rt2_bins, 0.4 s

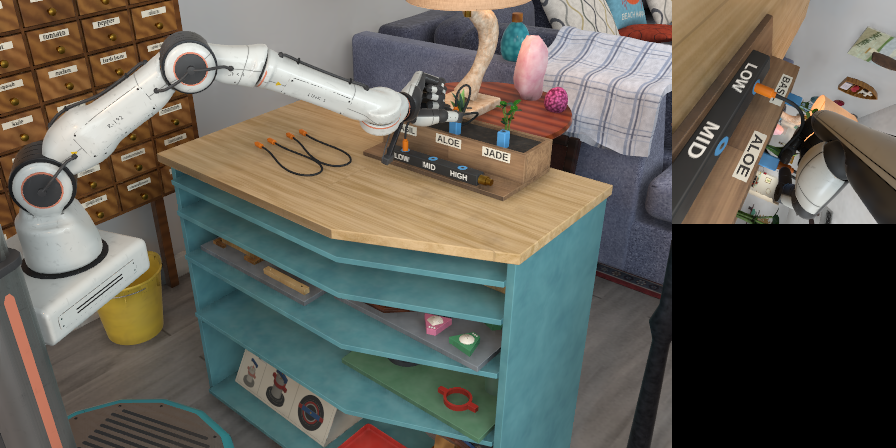R 772 -612 127, 63 -73 -28, 77 64 4, 0, tips 20 52 154, 27 77 157, 9 64 89, -14 61 80, -32 59 72. Camera -821 -1060 738, 78 39 -48, 42 -91 -5

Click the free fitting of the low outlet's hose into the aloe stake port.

0 128 128 128 128 128 128 229 125 99 140 122 159 141 127 127 140 128 126 135 129 125 137
